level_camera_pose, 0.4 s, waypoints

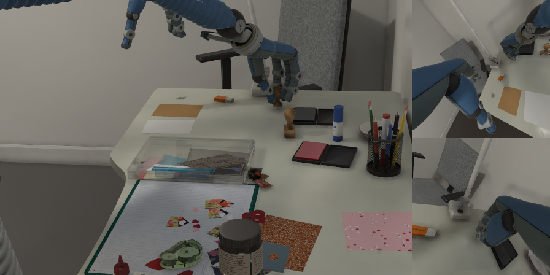R 170 722 1931, 14 99 8, 76 -16 64, 1, tips 27 60 198, 37 86 199, 7 88 200, -22 82 194. L -184 548 1998, 0 100 0, -82 0 -57, 154, tips 26 17 196, 37 -167 199, 7 -168 200, -22 -169 194. Camera 1520, -2 41 91, 100 5 0
R543681733514599508576484564001t500500500i500500500m500500500r500500500 L454637749500600500418500443154t500500500i500500500m500500500r500500500

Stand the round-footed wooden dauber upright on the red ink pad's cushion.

R546670727514599507579484559000t499503499i500501500m500497499
